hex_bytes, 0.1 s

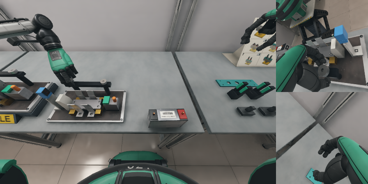R 439 163 360, 1 100 -1, -18 1 98, 42, tips 15 18 124, 24 76 126, 6 75 125, -10 40 66, -22 39 59. L -327 316 315, 1 100 0, -50 0 87, 36, tips 15 -21 124, 24 -72 126, 6 -73 125, -10 -40 66, -21 -39 60. Base. Head 0 45. Camera 436, 0 79 61, 100 0 0

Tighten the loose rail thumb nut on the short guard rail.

8008008008008008009008008008008008008008008008008008008008008008007FC8017F780A7EC5949FE800800800800800800800800800800800800800800800800800800800800
